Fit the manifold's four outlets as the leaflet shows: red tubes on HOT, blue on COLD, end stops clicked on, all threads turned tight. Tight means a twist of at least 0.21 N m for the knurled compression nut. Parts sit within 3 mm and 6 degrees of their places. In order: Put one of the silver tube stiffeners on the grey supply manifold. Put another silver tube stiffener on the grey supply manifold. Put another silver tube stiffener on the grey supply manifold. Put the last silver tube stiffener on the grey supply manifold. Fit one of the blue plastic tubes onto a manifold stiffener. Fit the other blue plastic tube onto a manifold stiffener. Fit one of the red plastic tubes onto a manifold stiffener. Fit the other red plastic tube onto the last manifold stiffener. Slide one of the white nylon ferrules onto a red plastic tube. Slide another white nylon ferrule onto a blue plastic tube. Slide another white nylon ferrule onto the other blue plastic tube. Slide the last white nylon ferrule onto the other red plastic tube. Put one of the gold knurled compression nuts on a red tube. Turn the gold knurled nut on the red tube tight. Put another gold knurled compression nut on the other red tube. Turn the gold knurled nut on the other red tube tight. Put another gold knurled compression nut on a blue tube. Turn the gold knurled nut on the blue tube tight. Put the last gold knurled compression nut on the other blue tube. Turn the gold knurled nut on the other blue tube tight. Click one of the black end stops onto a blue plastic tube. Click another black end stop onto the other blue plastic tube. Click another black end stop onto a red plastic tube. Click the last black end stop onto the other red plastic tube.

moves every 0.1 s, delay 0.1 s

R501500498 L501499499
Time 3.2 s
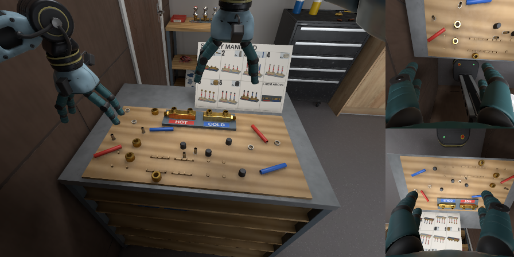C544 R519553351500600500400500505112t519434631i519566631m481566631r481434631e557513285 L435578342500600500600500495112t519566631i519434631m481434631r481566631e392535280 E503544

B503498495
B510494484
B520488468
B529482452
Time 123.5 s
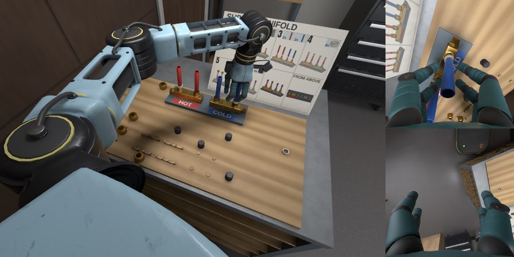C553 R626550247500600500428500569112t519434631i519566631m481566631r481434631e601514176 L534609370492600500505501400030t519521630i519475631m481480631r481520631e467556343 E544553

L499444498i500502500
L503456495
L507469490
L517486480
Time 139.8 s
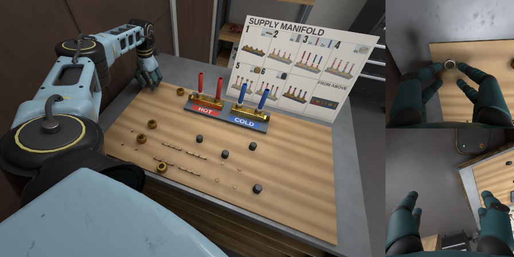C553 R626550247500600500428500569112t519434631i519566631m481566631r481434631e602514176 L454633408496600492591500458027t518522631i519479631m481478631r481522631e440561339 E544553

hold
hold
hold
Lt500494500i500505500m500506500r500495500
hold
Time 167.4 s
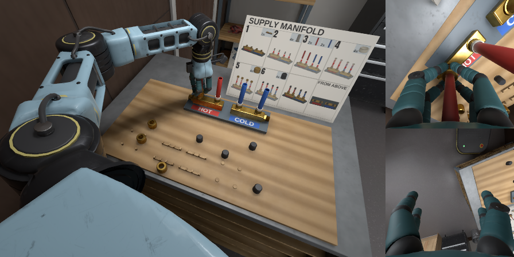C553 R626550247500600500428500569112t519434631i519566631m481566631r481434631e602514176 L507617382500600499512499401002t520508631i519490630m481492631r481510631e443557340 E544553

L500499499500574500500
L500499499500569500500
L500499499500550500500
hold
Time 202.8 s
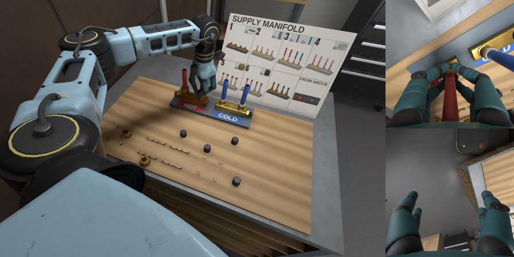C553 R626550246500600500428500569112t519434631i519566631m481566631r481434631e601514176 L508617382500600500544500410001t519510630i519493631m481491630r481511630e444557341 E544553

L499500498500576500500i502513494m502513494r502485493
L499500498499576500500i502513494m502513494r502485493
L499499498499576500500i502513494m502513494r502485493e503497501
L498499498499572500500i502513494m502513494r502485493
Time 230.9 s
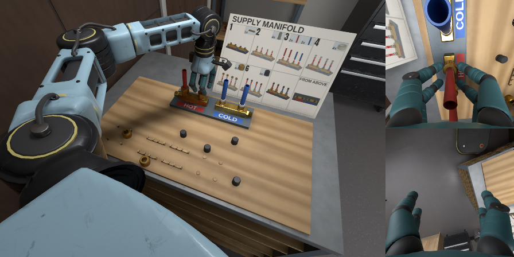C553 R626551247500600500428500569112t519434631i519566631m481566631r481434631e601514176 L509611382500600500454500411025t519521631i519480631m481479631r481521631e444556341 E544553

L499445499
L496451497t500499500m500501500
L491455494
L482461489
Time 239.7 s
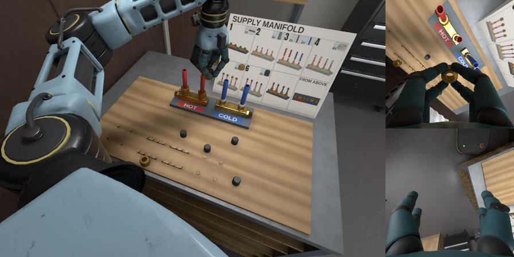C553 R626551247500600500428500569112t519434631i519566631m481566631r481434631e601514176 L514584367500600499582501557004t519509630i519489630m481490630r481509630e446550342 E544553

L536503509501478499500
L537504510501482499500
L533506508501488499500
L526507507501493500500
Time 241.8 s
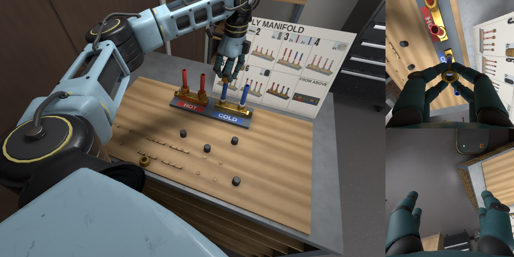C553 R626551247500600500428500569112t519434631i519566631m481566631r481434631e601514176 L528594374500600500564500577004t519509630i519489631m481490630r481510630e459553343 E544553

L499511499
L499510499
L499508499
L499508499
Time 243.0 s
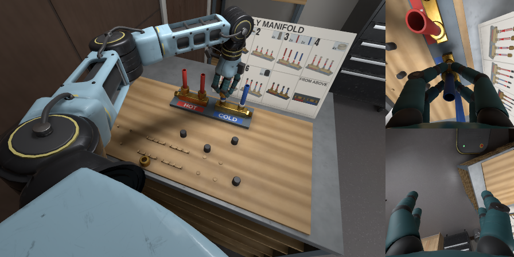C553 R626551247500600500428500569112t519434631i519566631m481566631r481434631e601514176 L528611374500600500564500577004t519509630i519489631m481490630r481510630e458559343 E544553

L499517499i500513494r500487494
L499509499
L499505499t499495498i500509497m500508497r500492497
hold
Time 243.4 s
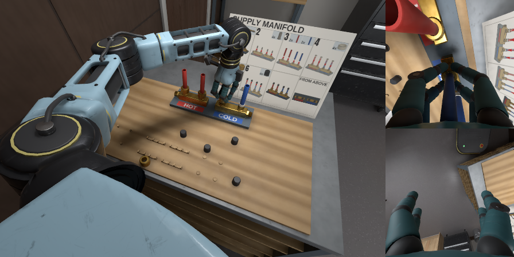C553 R626551247500600500428500569112t519434631i519566631m481566631r481434631e601514176 L528617374500600500564500577003t519509630i519489630m481490630r481509630e458561342 E544553

hold
L499500500i500509496
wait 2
L499500500500523499500
L499500500500546499500t499494497i500511495m500511495r500489495
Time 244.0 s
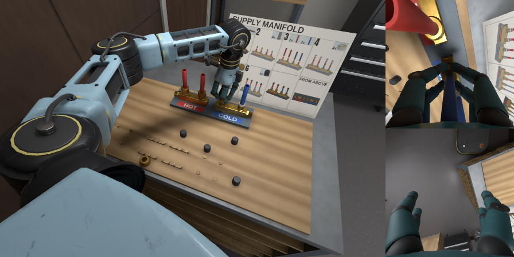C553 R626551247500600500428500569112t519434631i519566631m481566631r481434631e601514176 L528617375500600500567500574003t519509630i519489631m481490630r481510630e458561343 E544553

L499500500500565499500t499493497i500513495m500512495r500488495
L499500500500572500500i500513494m500513494r500487494
L499500500501574500500
L499500500501575500500
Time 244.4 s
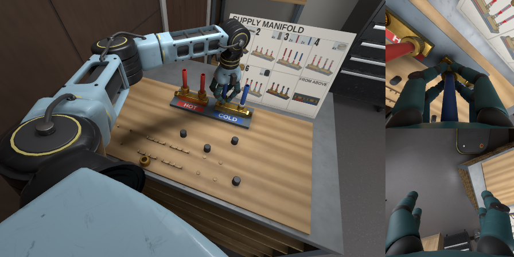C553 R626551247500600500428500569112t519434631i519566631m481566631r481434631e601514176 L528618374500600500598500521003t519508630i519489630m481490630r481509630e458561343 E544553

L499500500501576499500e501496501
L499500500500576500500
L499500500500576500500
L499500500500576500500
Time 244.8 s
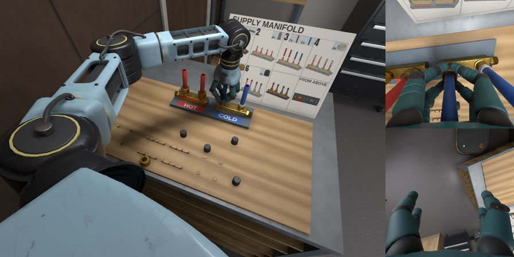C553 R626551247500600500428500569112t519434631i519566631m481566631r481434631e601514176 L528618374500600500575500434003t519508630i519490630m481491630r481509630e458560343 E544553

L499499500500576499500
L499499500500575499500
L499499500500575499500
L500500500500576500500
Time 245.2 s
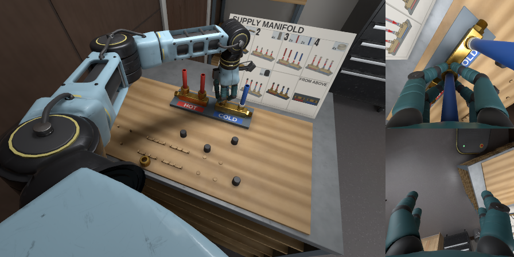C553 R626551247500600500428500569112t519434631i519566631m481566631r481434631e601514176 L528618374500600500513500401003t519509630i519490630m481491630r481510630e458560343 E544553

L500499500500576500500
L500499500500573500500
L499499500500559499500
L499499500500542499500
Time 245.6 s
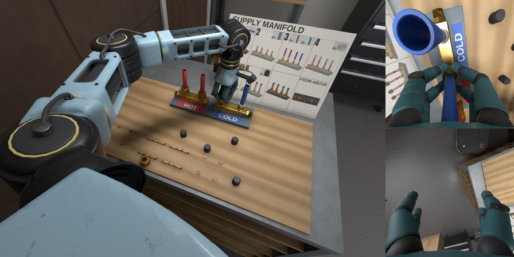C553 R626551247500600500428500569112t519434631i519566631m481566631r481434631e601514176 L528618374500600500437499422003t519509630i519490630m481491630r481510630e458559343 E544553

L499499500500524500500
hold
hold
hold
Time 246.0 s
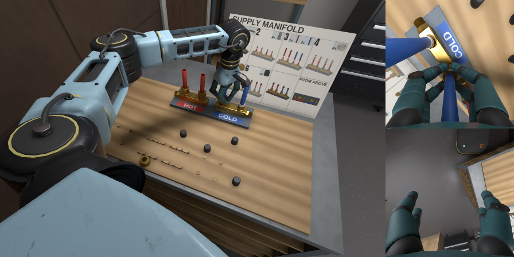C553 R626551247500600500428500569112t519434631i519566631m481566631r481434631e601514176 L528618374500600499417499444003t519509630i519490630m481491630r481510630e458559343 E544553

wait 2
Lt499494497i500511495m500510495r500489495
Lt499500499i500504498m500502498r500497498
Lt499507500i500495500m500494500r500505500
L499499499500496499500t499509501i500493501m500491501r500508501
L499499499500477500500t499508501i500492501m500491502r500508501
L499500499500455500500t500506501r500507501
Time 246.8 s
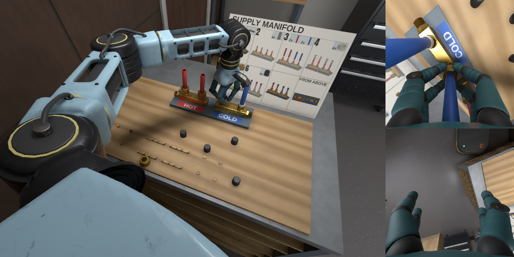C553 R626551247500600500428500569112t519434631i519566631m481566631r481434631e601514176 L528618374500600500419500442015t519516631i519485631m481485630r481515631e457559343 E544553

L499500499500437500500t500502500i500498500m500498500r500502500e503498501
L499500499500429500500t500499500
L499499499500426500500
L499499499500425500500t500499500
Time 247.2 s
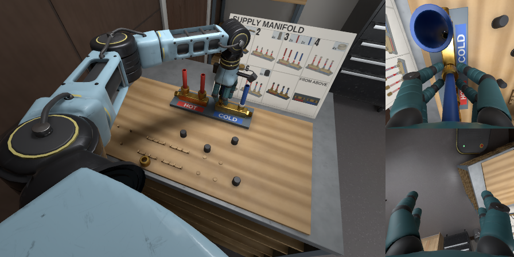C553 R626550247500600500428500569112t519434631i519566631m481566631r481434631e601514176 L528618374500600499470499405021t518519631i519482631m481482631r481519631e458559343 E544553

L499499499500425500500
L499499499500425500500
L499499499500425500500
L499500499500425500500
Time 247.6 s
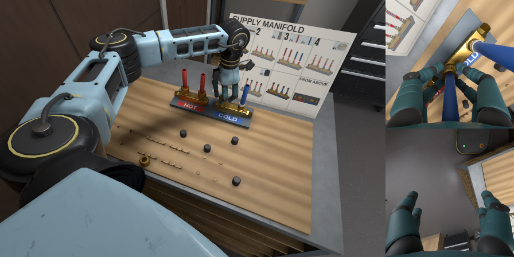C553 R626550247500600500428500569112t519434631i519566631m481566631r481434631e601514176 L528617374500600500550499413020t518518631i519482631m481482631r481519631e457559343 E544553

L499500499500425500500
L500500499500425500500
L500499499500424501500
L500499499500424501500
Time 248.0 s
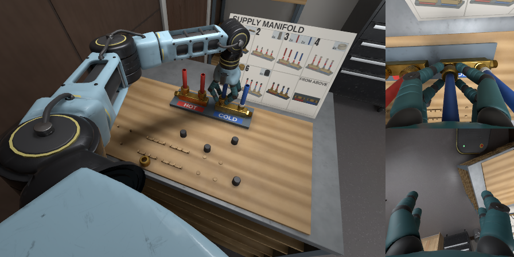C553 R626550247500600500428500569112t519434631i519566631m481566631r481434631e601514176 L528618374500600500597500477020t518518631i519482631m481482631r481519631e457560343 E544553

L499499499500425500500
L499500499500425500500
L499500499500425500500
L499500499499425500500e502499500
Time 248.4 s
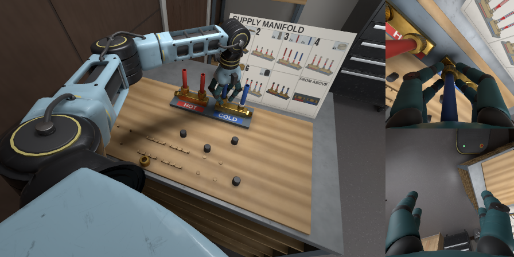C553 R626550247500600500428500569112t519434631i519566631m481566631r481434631e601514176 L528618374500600500588500547020t518518631i519482631m481482631r481519631e457561342 E544553

L499499500500425500500
L499499500500425500500
L499499499500425500500
L499499499499425500500
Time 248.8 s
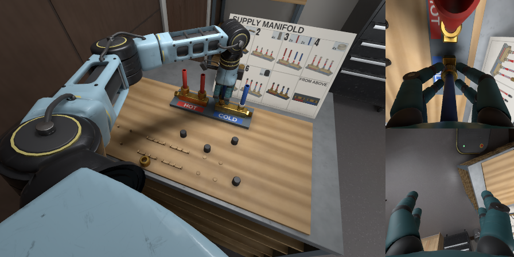C553 R626551247500600500428500569112t519434631i519566631m481566631r481434631e601514176 L528618375500600500526500597020t518518631i519482631m481482631r481519631e457561342 E544553

L500499499499425500500
L500499499499424500500
L499500499500424501500
L499500499500425500500
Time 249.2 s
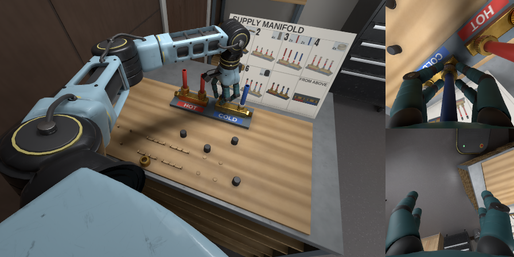C553 R626551247500600500428500569112t519434631i519566631m481566631r481434631e601514176 L528618374500600500447500584020t518518631i519482631m481482631r481519631e458562342 E544553

L499500499500425500500
L499499499500429500500
L499499499500448500500
L499499499500470500500
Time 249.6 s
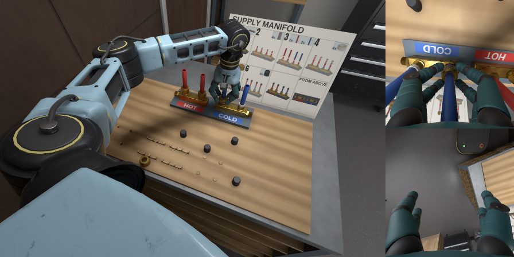C553 R626551247500600500428500569112t519434631i519566631m481566631r481434631e601514176 L528618374500600500402500519020t518518631i519482631m481482631r481519631e458563342 E544553

hold
hold
hold
hold
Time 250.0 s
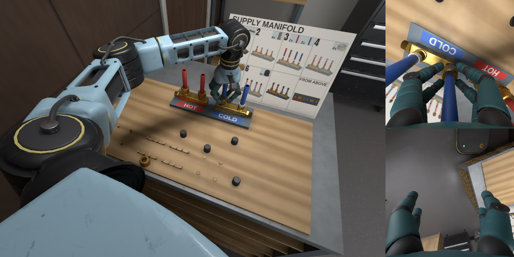C553 R626551247500600500428500569112t519434631i519566631m481566631r481434631e601514176 L528618374500600500400500493020t518518631i519482631m481482631r481519631e458564342 E544553

Lt500495500i500505500m500504500r500495500
hold
Lt500495500m500504500r500495500
Lt500499500i500505500m500504500r500495500
Lt500501500i500501500m500504500r500495500
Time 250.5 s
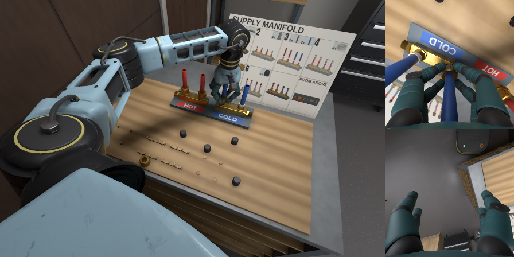C553 R626551247500600500428500569112t519434631i519566631m481566631r481434631e601514176 L527618374500600500400500493012t518514631i519486631m481485631r481514631e458563342 E544553

L500500500500504500500i500499500m500504500r500495500
L500500500500523500500t500497499i500503499m500502499r500497499
L499500499500546500500t500493498i500509497m500506498r500493497
L499500499500563500500t500492497i500513495m500508496r500490495
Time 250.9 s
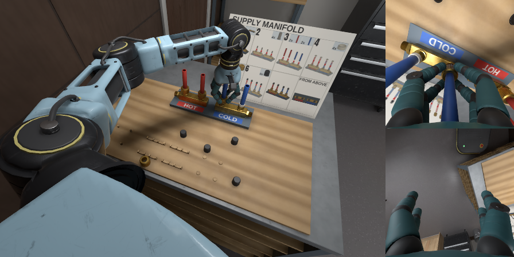C553 R626551247500600500428500569112t519434631i519566631m481566631r481434631e601514176 L528618375500600500400500504011t519514631i519486631m481488631r481511632e458563342 E544553

L499500499500572500500t500492497i500513495m500509496r500489495
L499499499500574500500t500492497i500514494m500510496r500488494
L499499499500575500500t500492497i500515494m500510496r500487494
L499499499500576499500i500514494m500511495
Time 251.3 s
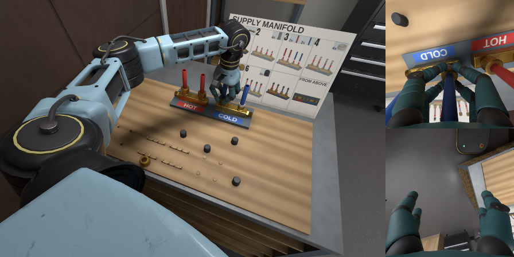C553 R626551247500600500428500569112t519434631i519566631m481566631r481434631e601514176 L527618374500600500431500572006t519511630i519488631m481490630r481509630e458563342 E544553

L499499499500576499500e501494501
L499499499501576499500
L499499500501576500500
L499499500501576500500
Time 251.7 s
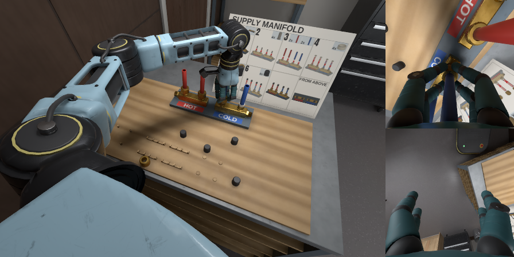C553 R626551247500600500428500569112t519434631i519566631m481566631r481434631e601514176 L528618374500600500506500600005t519510630i519489631m481491629r481509630e458561342 E544553

L499499500500576500500
L499499500500575499500
L499499500500575499500
L499499500500575499500
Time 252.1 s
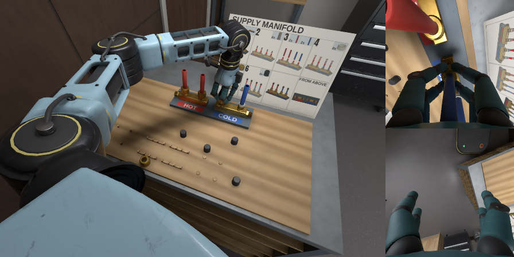C553 R626551247500600500428500569112t519434631i519566631m481566631r481434631e601514176 L528618374500600499578501563005t519510630i519489631m481491629r481509630e458561343 E544553

L499499500501576499500
L499499500501576499500
L499499500501576499500
L499499500500576500500
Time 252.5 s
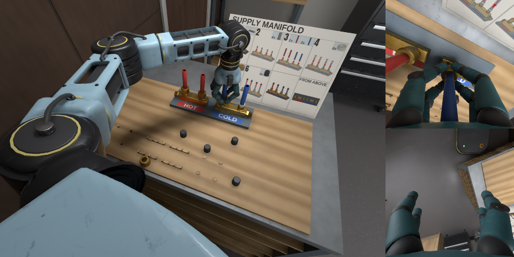C553 R626551247500600500428500569112t519434631i519566631m481566631r481434631e601514176 L528618374500600500599500485005t519510630i519489631m481491629r481509630e458561343 E544553

L499499501500576500500
L499499501500576500500
L499499500500576499500
L500499500500575499500
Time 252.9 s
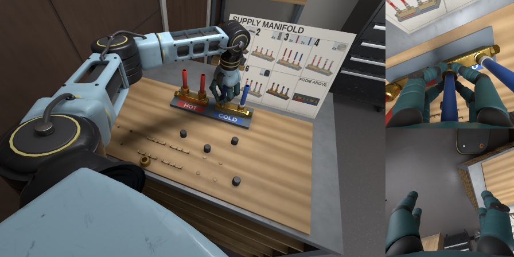C553 R626551247500600500428500569112t519434631i519566631m481566631r481434631e601514176 L528618374500600500556500417004t519510630i519489630m481491629r481509630e458560343 E544553

L500499500500575499500
L500499500500576500500
L500499500500576500500
L500499500500574500500
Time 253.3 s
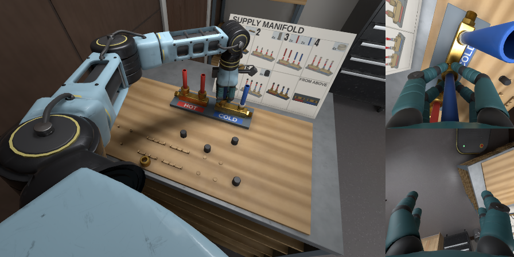C553 R626551247500600500428500569112t519434631i519566631m481566631r481434631e601514176 L528618374500600500477500403004t520510630i519489630m481491629r481509630e458560343 E544553

L500499500500568499500
L500499499500549499500
L500499499500528500500
L500499499500512500500
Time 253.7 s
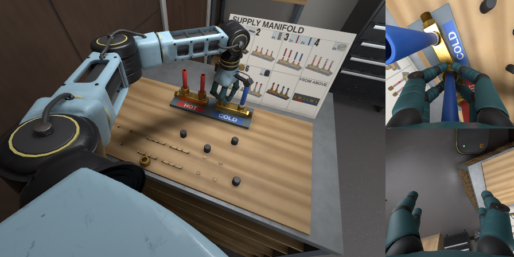C553 R626551247500600500428500569112t519434631i519566631m481566631r481434631e601514176 L528619374500600500424500436004t520510630i519489630m481492629r481509630e458560343 E544553

Lt499495498i500511495m500507497r500490495
Lt499496498i500509496m500505497r500491496
Lt499495498i500511495m500507497r500490495
Lr500489495
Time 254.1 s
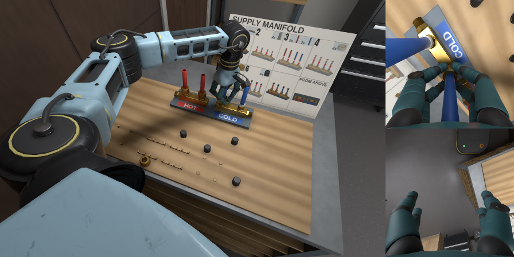C553 R626551247500600500428500569112t519434631i519566631m481566631r481434631e601514176 L528619374500600499417500444005t519510630i519489630m481491629r481510630e458560343 E544553

Lt499497499i500507497m500504498r500493497
Lt499503500i500499499m500496500r500502499
Lt499507501i500493501m500491502r500508501
L499499499500496500500t499507501i500493501m500491502r500508501e502495501
L499499499500477500500t499507501i500493501m500492502r500507501e500497500
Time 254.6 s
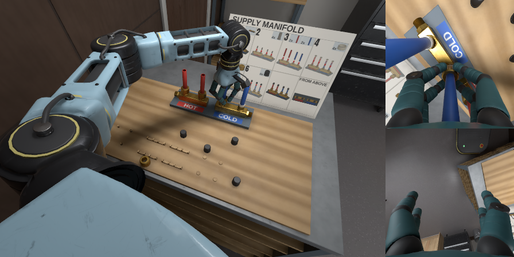C553 R626551247500600500428500569112t519434631i519566631m481566631r481434631e601514176 L528618374500600499418500443015t519516631i519485631m481485630r481515631e458559343 E544553

L498499499500455500500i500497500m500496500
L499499500500437500500t500501500m500499500r500501500
L499499500500429500500t500499500
L499499500500426500500m500501500
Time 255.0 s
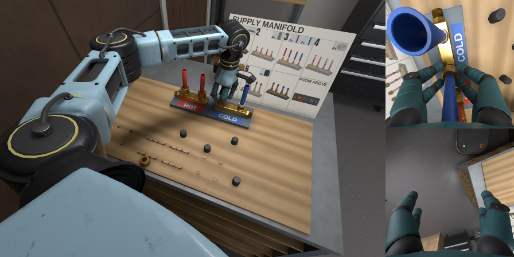C553 R626551247500600500428500569112t519434631i519566631m481566631r481434631e601514176 L528618374500600499461500408021t518519631i519482631m481481631r481519631e458559343 E544553

L499499499500425500500
L499500499500425500500
L499500499500425501500
L499499499500425500500
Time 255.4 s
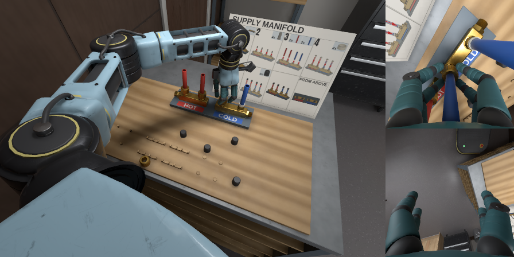C553 R626551247500600500428500569112t519434631i519566631m481566631r481434631e601514176 L528618375500600500531500405021t518518631i519482631m481482631r481519631e457560343 E544553

L499499499500424500500
L499499499500424500500
L499499499500425500500
L500499499500425500500e502500500
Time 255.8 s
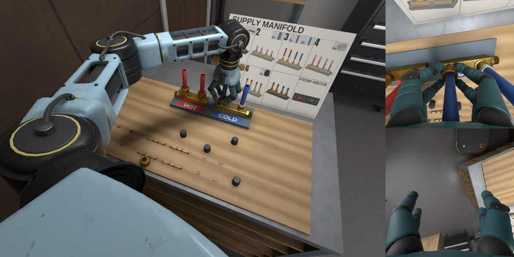C553 R626551247500600500428500569112t519434631i519566631m481566631r481434631e601514176 L527618375500600500591500458021t518518631i519482631m481482631r481519631e457561342 E544553

L500500499500425500500
L500500499500425500500
L499500499500425500500
L499499499499425500500
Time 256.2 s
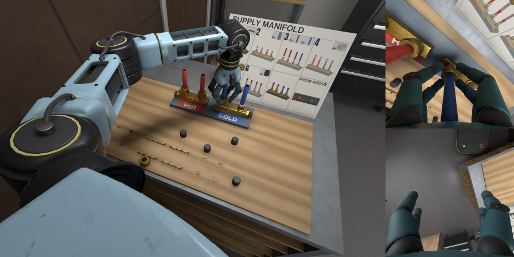C553 R626551247500600500428500569112t519434631i519566631m481566631r481434631e601514176 L528618375500600500593500538021t518518631i519482631m481482631r481519631e457561342 E544553

L499499499499425500500
L499499499499425500500
L499499499500425501500
L499500499500424501500
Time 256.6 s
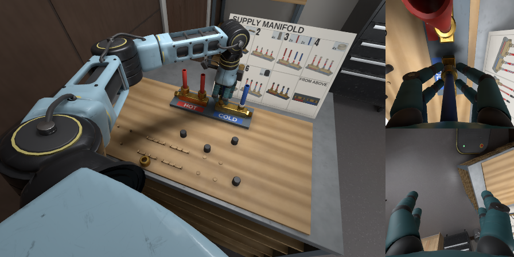C553 R626551247500600500428500569112t519434631i519566631m481566631r481434631e601514176 L528618374501600500536500593021t518518631i519482631m481482631r481519631e457562342 E544553

L499500499500424501500e503500500
L500500499500425500500
L500499499500425500500
L499499499500425500500
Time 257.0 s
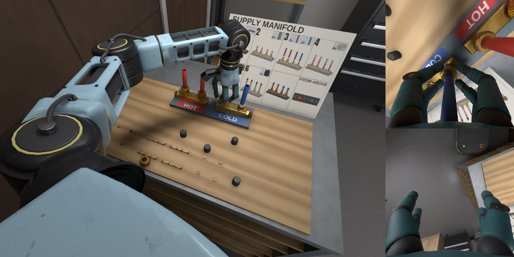C553 R626551247500600500428500569112t519434631i519566631m481566631r481434631e601514176 L528618374500600500447500584021t518518631i519482631m481482631r481519631e458562342 E544553

L499499499499425500500
L499499499500425500500
L499500499500428500500
L499500499500447500500
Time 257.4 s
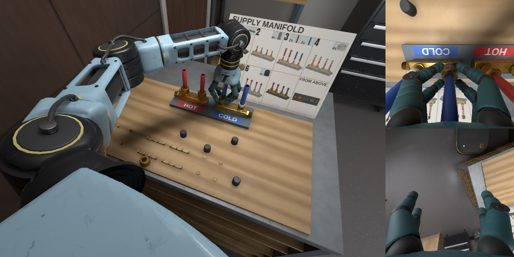C553 R626551247500600500428500569112t519434631i519566631m481566631r481434631e601514176 L528618374500600500402500519021t518518631i519482631m481482631r481519631e458563342 E544553

hold
hold
hold
hold
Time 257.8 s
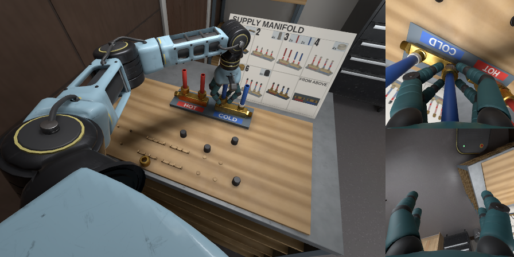C553 R626551247500600500428500569112t519434631i519566631m481566631r481434631e601514176 L528618374500600500400500493021t518518631i519482631m481482631r481519631e458564342 E544553

hold
Lt500495500i500504500m500504500r500495500
hold
Lt500495500i500504500m500504500r500495500
Lt500495500i500504500m500504500r500495500
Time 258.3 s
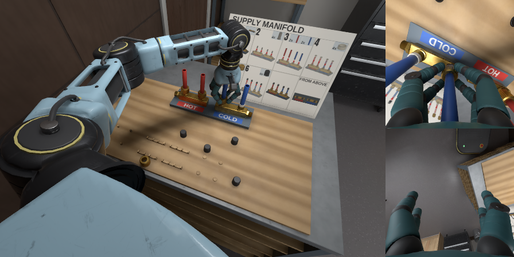C553 R626551247500600500428500569112t519434631i519566631m481566631r481434631e601514176 L527618374500600500400500493014t518515631i519485631m481485631r481515631e458564342 E544553

Lt501500500i500504500m500504500r500495500
L500499500500504500500i500500501m500499500r500495500
L500499500500523500500t500497499i500502499m500502499r500498499
L499499499500546499500t500492498i500507497m500507497r500493497
